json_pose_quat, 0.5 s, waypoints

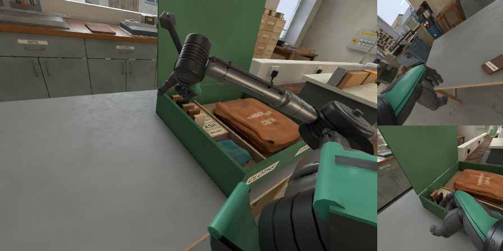R 483 -443 999, 64 0 -77, -2 -100 -2, 38, tips 15 10 125, 15 83 125, 6 43 74, -10 41 66, -22 39 60. L 355 498 971, 13 3 -99, -98 -13 -13, 35, tips 15 -22 124, 21 -72 125, 4 -71 125, -13 -72 122, -28 -74 109. Base. Head -52 26. Camera 163 -72 1214, 43 -71 -56, -76 -62 19
{"right": {"position": [0.483, -0.443, 0.999], "rotation": [0.004, -0.941, 0.012, -0.339], "gripper": 0.038, "thumb": [0.015, 0.010, 0.125], "index": [0.015, 0.083, 0.125], "middle": [0.006, 0.043, 0.074], "ring": [-0.010, 0.041, 0.066], "little": [-0.022, 0.039, 0.060]}, "left": {"position": [0.355, 0.498, 0.971], "rotation": [0.052, -0.752, 0.656, -0.039], "gripper": 0.035, "thumb": [0.015, -0.022, 0.124], "index": [0.021, -0.072, 0.125], "middle": [0.004, -0.071, 0.125], "ring": [-0.013, -0.072, 0.122], "little": [-0.028, -0.074, 0.109]}, "base": [0.000, 0.000, 0.000], "head": [-0.907, 0.455]}

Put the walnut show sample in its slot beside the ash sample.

{"right": {"position": [0.528, -0.333, 1.000], "rotation": [0.048, -0.940, -0.115, -0.316], "ring": [-0.010, 0.041, 0.065], "little": [-0.021, 0.039, 0.060]}, "left": {"middle": [0.004, -0.070, 0.125], "ring": [-0.012, -0.072, 0.121]}}
